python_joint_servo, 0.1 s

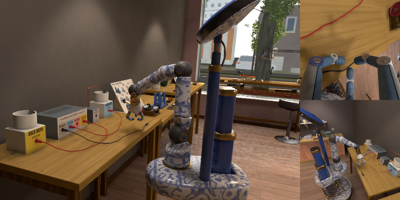R joints -22 -6 -53 126 -45 50 148, 315 -305 929, -1 -54 -84, -88 -40 27, 24, tips 0 -20 133, 17 10 133, -17 10 133. Torso joints 383. Base. Camera 207 1230 1374, 1 -98 -20, -100 -2 4
arm.servo_j([-0.392, -0.106, -0.918, 2.194, -0.793, 0.874, 2.590])
arm.gripper.move(0.024)
arm.move_thumb(0.000, -0.020, 0.133)
arm.move_index(0.017, 0.010, 0.133)
arm.move_middle(-0.017, 0.010, 0.133)
torso.move(0.383)
base.move(0.000, 0.000, 0.000)

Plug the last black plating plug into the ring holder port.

arm.servo_j([-0.318, -0.071, -0.990, 2.206, -0.761, 0.837, 2.587])
arm.move_thumb(0.000, -0.021, 0.132)
arm.move_middle(-0.017, 0.010, 0.132)
